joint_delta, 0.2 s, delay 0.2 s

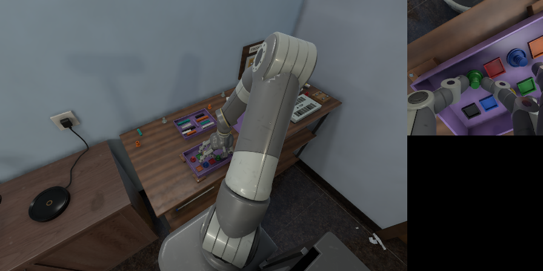R joints 58 38 24 122 -33 30 -83, 418 -254 33, 2 6 -100, 51 86 6, 17, tips 0 -22 176, 30 95 176, 0 19 179, -30 96 176. Torso joints 818. Base. Camera 4 114 843, 54 -36 -76, -55 -83 0

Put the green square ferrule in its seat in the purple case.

R502497502500501503498502t500500500i500527483m500501500r500527483 B500500500
